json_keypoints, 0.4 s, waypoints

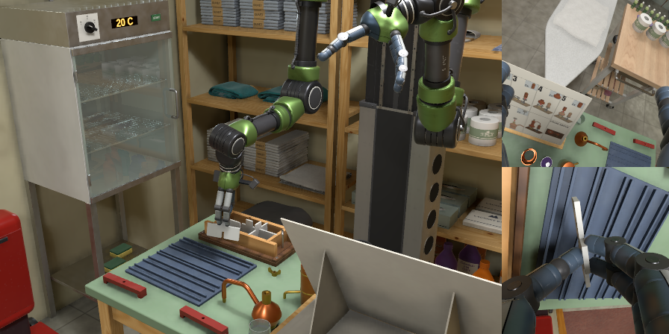R 453 -220 914, 28 6 -96, 85 45 28, 0, tips 0 -9 145, 12 7 147, -12 8 146. L 548 253 1410, 80 10 -59, 31 -91 28, 126, tips 0 75 145, 12 -74 147, -12 -74 147. Base. Camera 1467 817 1626, -69 -63 -36, -67 74 -2
{"right": {"points": [418.5, -226.7, 1028.9, 444.2, -224.2, 911.3, 461.2, -215.3, 916.9], "thumb": [0.0, -9.0, 144.9], "index": [11.5, 7.5, 146.7], "middle": [-11.5, 8.0, 146.4]}, "left": {"points": [451.4, 241.7, 1480.8, 570.4, 186.7, 1430.3, 524.9, 319.6, 1389.9], "thumb": [0.0, 75.2, 145.4], "index": [11.5, -74.0, 146.5], "middle": [-11.5, -74.0, 146.5]}, "base": [0.0, 0.0, 0.000]}

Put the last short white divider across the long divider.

{"right": {"points": [352.5, -264.9, 1064.1, 371.7, -263.8, 945.2, 377.9, -245.0, 948.1], "thumb": [0.0, 4.8, 138.6], "index": [11.5, -4.8, 140.8], "middle": [-11.5, -2.4, 141.7]}, "left": {"index": [11.5, -74.1, 146.5], "middle": [-11.5, -74.1, 146.5]}, "base": [-0.1, 0.0, 0.000]}
